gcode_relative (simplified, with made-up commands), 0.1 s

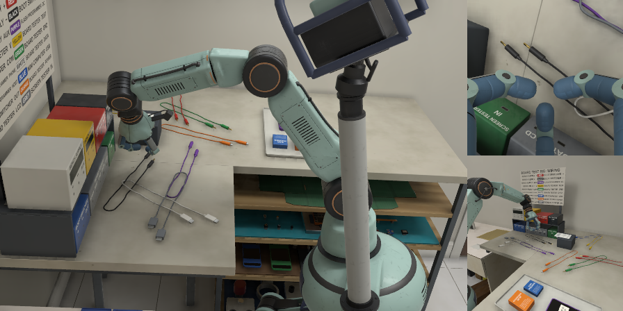R 532 -6 951, 3 -49 -87, -5 87 -49, 19, tips 0 -18 133, 15 9 132, -15 9 132. Base. Camera -55 1137 1683, 24 -83 -51, -95 -31 6

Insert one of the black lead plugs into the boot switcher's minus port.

G91 G1 X4.4 Y-6.0 Z-11.2 A-0.6 B-0.2 C0.1 S19.4
